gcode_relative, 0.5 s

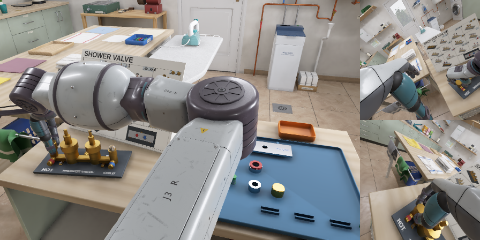R 727 190 68, 1 -2 -100, 81 58 -1, 22, tips 22 35 153, 34 79 154, 9 76 154. L 674 348 314, 0 0 -100, -100 0 0, 119, tips 21 14 152, 30 -130 154, 6 -130 154. Camera 165 -341 547, 84 19 -51, 22 -98 -1

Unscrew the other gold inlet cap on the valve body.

T1 G91 G1 X0.7 Y0.4 Z-0.2 A0.1 B0.1 C18.0 S6.0
T1 M100 (thumb) 0.9 6.6 -2.7
T1 M100 (index) -0.7 -2.5 -0.6
T1 M100 (middle) -0.3 -3.1 -1.2
T2 G91 G1 X0.0 Y-0.1 Z0.0
